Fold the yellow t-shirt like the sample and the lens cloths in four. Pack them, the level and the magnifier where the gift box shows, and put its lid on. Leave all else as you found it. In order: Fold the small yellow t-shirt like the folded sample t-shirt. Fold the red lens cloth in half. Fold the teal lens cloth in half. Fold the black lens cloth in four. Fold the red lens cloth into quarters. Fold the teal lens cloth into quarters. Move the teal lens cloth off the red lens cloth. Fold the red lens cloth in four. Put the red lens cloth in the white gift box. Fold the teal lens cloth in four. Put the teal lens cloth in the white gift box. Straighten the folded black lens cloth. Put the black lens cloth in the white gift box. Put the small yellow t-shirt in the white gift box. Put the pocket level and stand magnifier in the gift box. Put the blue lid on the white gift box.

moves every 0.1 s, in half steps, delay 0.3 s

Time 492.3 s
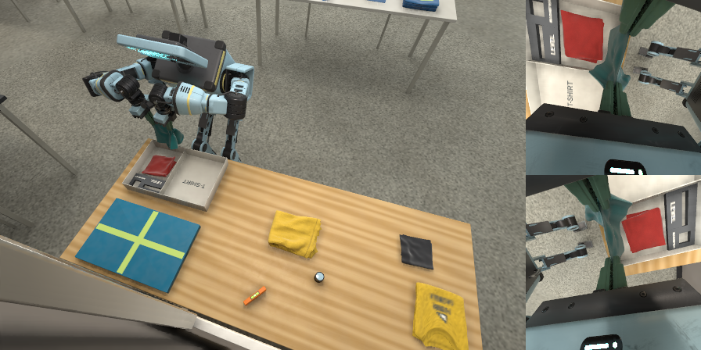C557 R362733477514599498468502405002e291705515 L383732470487599507532497595003e466690459

R499534547512500498500 L505534545509500495500
R499540536512500498500 L503542535509500497500
R498542526510500499500 L502542525509500497500
R493542504506500500500 L499542504507500496500
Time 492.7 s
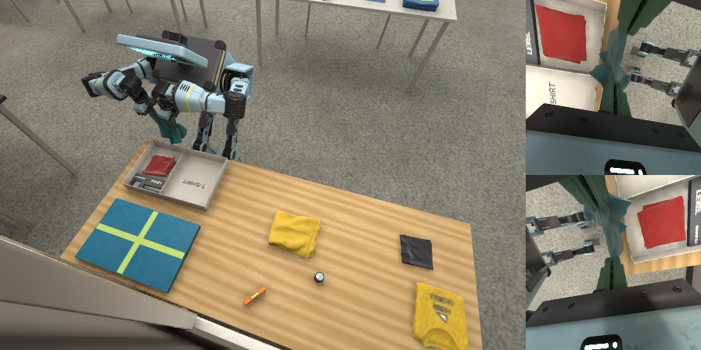C557 R362737487516599503469508405002e287708517 L383735480489599512532492595003e465690459

R488540483504500499500e494520502 L494540483e496518493
R483528463e496514501 L490528463
R482514451e506506494 L488514451
R480508448 L486508446
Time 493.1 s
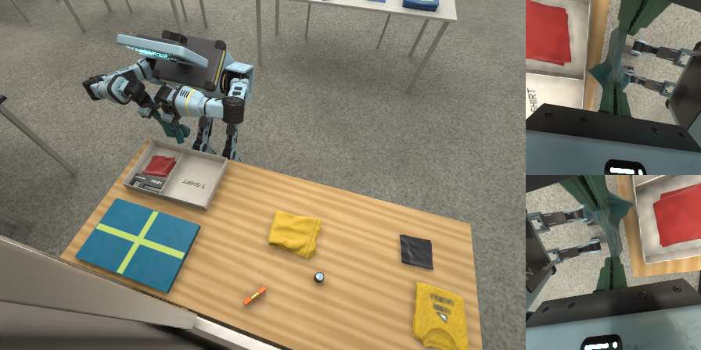C557 R362747491518598509469515406002e285715518 L383745484491598518531485594003e463696457

R480508448 L486510446500500500500
R481512449504500501500 L487514448504500499500
R481514449508500499500 L487516449507500496500
R482516451508500499500 L485516450509500495500
